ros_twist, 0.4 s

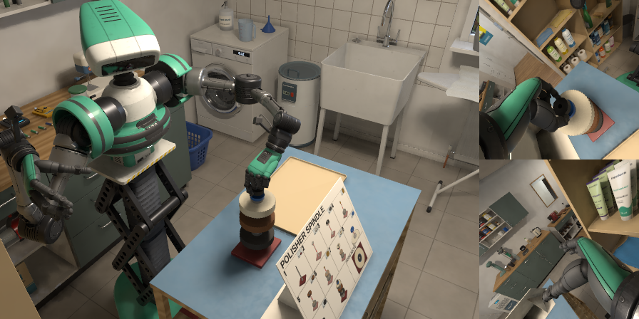R 342 -461 518, 81 49 -32, 51 -86 -3, 96, tips 15 -12 123, 21 106 124, 4 106 125, -13 107 122, -28 104 102. L 520 0 271, 0 1 -100, 23 97 1, 22, tips 17 -22 124, 15 -73 125, 7 -45 63, -10 -42 57, -22 -42 51. Base. Camera 1018 -836 1076, -45 68 -58, 84 55 -2

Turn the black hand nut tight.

right_twist: {linear: {x: 0.000, y: 0.000, z: 0.000}, angular: {x: 0.00, y: 0.00, z: 0.00}}
right_gripper: {position: 0.096}
right_thumb: {thumb_x: 0.000, thumb_y: 0.000, thumb_z: 0.000}
right_index: {index_x: 0.000, index_y: 0.000, index_z: 0.000}
right_middle: {middle_x: 0.000, middle_y: 0.000, middle_z: 0.000}
right_ring: {ring_x: 0.000, ring_y: 0.000, ring_z: 0.000}
right_little: {little_x: 0.000, little_y: 0.000, little_z: 0.000}
left_twist: {linear: {x: -0.001, y: -0.002, z: 0.001}, angular: {x: -0.03, y: 0.01, z: -0.30}}
left_gripper: {position: 0.006}
left_thumb: {thumb_x: -0.003, thumb_y: 0.002, thumb_z: 0.001}
left_index: {index_x: 0.000, index_y: 0.000, index_z: 0.000}
left_middle: {middle_x: 0.000, middle_y: 0.000, middle_z: 0.000}
left_ring: {ring_x: 0.000, ring_y: -0.003, ring_z: -0.002}
left_little: {little_x: 0.000, little_y: 0.000, little_z: 0.000}
cmd_vel: {linear: {x: 0.000, y: 0.000}, angular: {z: 0.000}}
